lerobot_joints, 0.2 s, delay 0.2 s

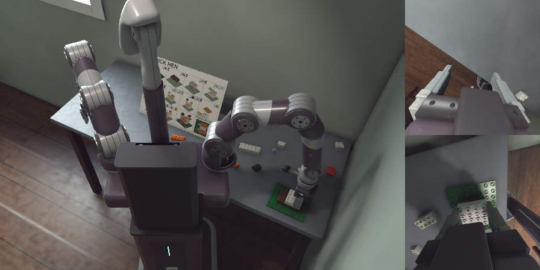R joints 101 29 33 104 -1 13 19, -3 -514 49, 0 0 -100, -87 49 0, 62. L joints 27 30 23 102 0 26 -27, 392 359 100, 0 0 -100, 0 -100 0, 94. Torso joints 663. Base. Camera -713 -119 1252, 66 -1 -75, -1 -100 0
{"right_j1.pos": 100.9, "right_j2.pos": 29.0, "right_j3.pos": 33.4, "right_j4.pos": 104.1, "right_j5.pos": -0.7, "right_j6.pos": 13.3, "right_j7.pos": 19.4, "right_grip.pos": 66, "left_j1.pos": 27.2, "left_j2.pos": 29.6, "left_j3.pos": 23.0, "left_j4.pos": 101.9, "left_j5.pos": 0.1, "left_j6.pos": 25.5, "left_j7.pos": -27.2, "left_grip.pos": 100, "t1.pos": 662.7, "forward.pos": 0.0, "left.pos": 0.0, "turn_left.pos": 0.0}

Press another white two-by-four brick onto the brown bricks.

{"right_j1.pos": 100.9, "right_j2.pos": 31.3, "right_j3.pos": 34.0, "right_j4.pos": 102.6, "right_j5.pos": -0.5, "right_j6.pos": 12.0, "right_j7.pos": 19.3, "right_grip.pos": 56, "left_j1.pos": 27.0, "left_j2.pos": 29.4, "left_j3.pos": 23.0, "left_j4.pos": 102.1, "left_j5.pos": -0.1, "left_j6.pos": 25.6, "left_j7.pos": -26.9, "left_grip.pos": 100, "t1.pos": 662.2, "forward.pos": 0.0, "left.pos": 0.1, "turn_left.pos": 0.0}
